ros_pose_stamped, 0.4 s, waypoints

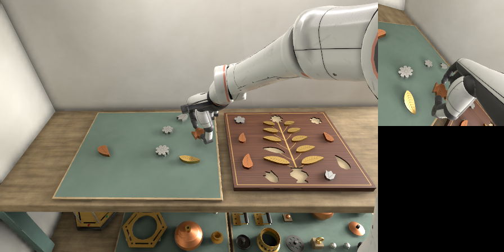R 557 333 59, -2 1 -100, 83 56 -2, 27, tips 23 32 156, 24 97 156, 9 64 89, -14 61 80, -31 59 72. Base. Camera -35 213 605, 74 19 -65, 22 -97 -4
pose: {position: {x: 0.5573, y: 0.3326, z: 0.0587}, orientation: {x: -0.468, y: -0.883, z: 0.003, w: 0.012}}
gripper: {position: 0.0271}
thumb: {thumb_x: 0.0235, thumb_y: 0.0323, thumb_z: 0.1560}
index: {index_x: 0.0237, index_y: 0.0972, index_z: 0.1565}
middle: {middle_x: 0.0091, middle_y: 0.0643, middle_z: 0.0888}
ring: {ring_x: -0.0141, ring_y: 0.0610, ring_z: 0.0797}
little: {little_x: -0.0310, little_y: 0.0589, little_z: 0.0721}
base: {forward: 0.0000, left: 0.0000, turn_left: 0.000}

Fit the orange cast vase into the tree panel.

pose: {position: {x: 0.5569, y: 0.2748, z: 0.0576}, orientation: {x: -0.640, y: -0.768, z: 0.004, w: 0.005}}
gripper: {position: 0.0121}
thumb: {thumb_x: 0.0242, thumb_y: 0.0477, thumb_z: 0.1501}
index: {index_x: 0.0260, index_y: 0.0822, index_z: 0.1505}
middle: {middle_x: 0.0091, middle_y: 0.0643, middle_z: 0.0887}
ring: {ring_x: -0.0143, ring_y: 0.0613, ring_z: 0.0794}
little: {little_x: -0.0303, little_y: 0.0585, little_z: 0.0726}
base: {forward: -0.0001, left: 0.0001, turn_left: 0.000}
